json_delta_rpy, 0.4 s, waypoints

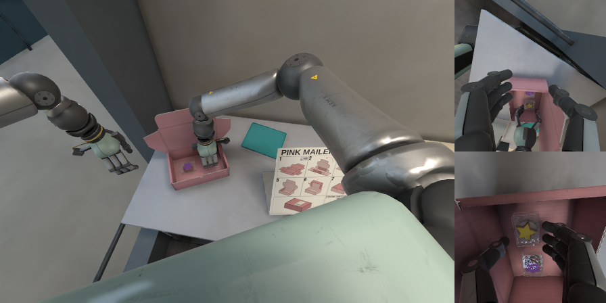R 544 -60 55, 5 0 -100, -100 0 -5, 56, tips 0 -46 145, 23 28 147, 0 28 147, -23 28 147. L 540 226 193, -1 -17 -99, 100 -1 -1, 63, tips 0 41 145, 23 -38 147, 0 -39 147, -23 -39 147. Base. Head -17 56. Camera 124 -19 735, 53 -17 -83, -30 -96 0

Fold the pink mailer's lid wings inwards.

{"right": {"position": {"x": -4.5, "y": -25.4, "z": 83.4}, "rotation": {"roll": 0.1, "pitch": 0.4, "yaw": -0.1}, "grip": 0.48, "thumb": {"thumb_x": 0.0, "thumb_y": 3.3, "thumb_z": 1.0}, "index": {"index_x": 0.0, "index_y": 7.4, "index_z": 0.0}, "middle": {"middle_x": 0.0, "middle_y": 7.4, "middle_z": 0.0}, "ring": {"ring_x": 0.0, "ring_y": 7.4, "ring_z": 0.0}}, "left": {"position": {"x": 21.7, "y": -7.9, "z": 12.1}, "rotation": {"roll": 0.7, "pitch": -0.2, "yaw": 0.0}, "grip": 0.33, "thumb": {"thumb_x": 0.0, "thumb_y": -11.8, "thumb_z": -0.9}, "index": {"index_x": 0.0, "index_y": 8.9, "index_z": 0.0}, "middle": {"middle_x": 0.0, "middle_y": 9.5, "middle_z": -0.9}, "ring": {"ring_x": 0.0, "ring_y": 9.5, "ring_z": -0.9}}, "base": {"forward": -0.1, "left": 0.1, "turn_left": 0.0}, "head": {"pan": 0.1, "tilt": 0.0}}
